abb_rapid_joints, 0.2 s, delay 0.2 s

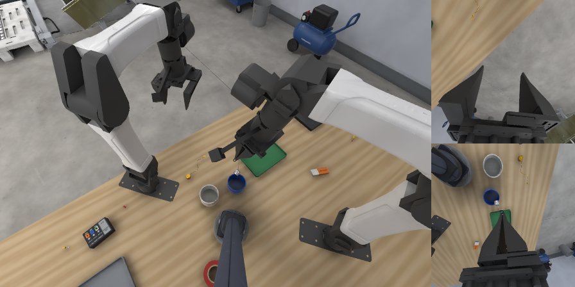R joints 68 3 86 79 89 99, 142 28 195, 6 19 -98, 51 84 20, 2. L joints 7 1 92 86 89 4, 288 265 171, 1 -3 -100, 5 100 -3, 75. Camera -94 19 631, 51 15 -85, 28 -96 0
T_ROB_R: MoveAbsJ [68.1,3.2,86.0,79.1,89.2,99.1], vmax, fine, tool0;
T_ROB_R: g_MoveTo 1.7;
T_ROB_L: MoveAbsJ [6.9,0.8,92.2,86.3,88.6,4.1], vmax, fine, tool0;
T_ROB_L: g_MoveTo 75.0;

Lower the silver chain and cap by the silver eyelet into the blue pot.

T_ROB_R: MoveAbsJ [69.7,1.9,87.7,79.5,89.2,100.6], vmax, fine, tool0;
T_ROB_R: g_MoveTo 0.0;
